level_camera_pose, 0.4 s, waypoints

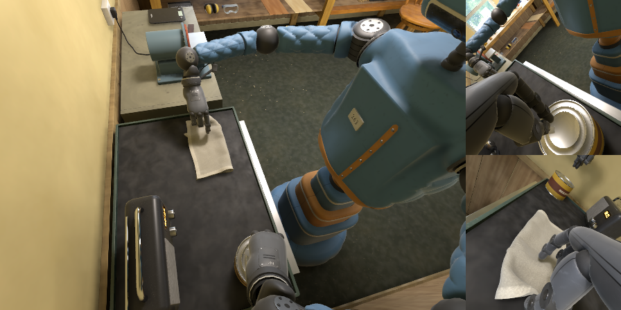R -84 630 538, 2 100 -7, 24 -8 -97, 40, tips 17 8 124, 27 85 125, 6 44 75, -13 40 67. L 92 513 67, 0 100 -1, -10 -1 -99, 0, tips 13 -41 121, 24 -49 124, 6 -44 69, -13 -41 61. Camera 670, 4 84 54, 100 -4 0
R479657385502600493524492403040t500500500i500500500m500500500r500500500 L523628267500600499490499401000t500500500i500500500m500500500r500500500

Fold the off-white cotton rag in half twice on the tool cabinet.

R479649385t501500500i500501499m500499499 Lt501499499i500501500m500500501
